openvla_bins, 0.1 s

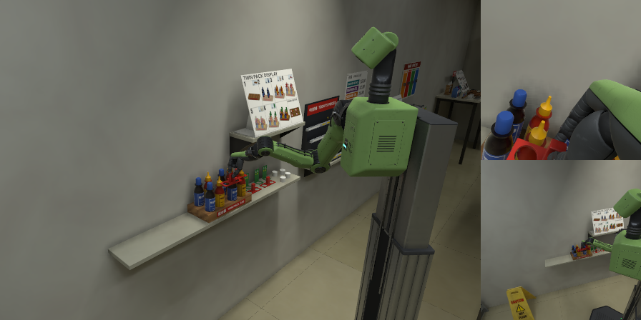R -38 63 1600, -34 88 33, -62 -47 63, 3, tips 15 33 124, 16 58 125, 7 45 63, -10 43 55. Base. Camera 844, 2 -93 -36

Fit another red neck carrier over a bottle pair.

115 120 124 128 128 127 0 128 128 128 128 128 128 128 128 128 128 128 128 128 128 128
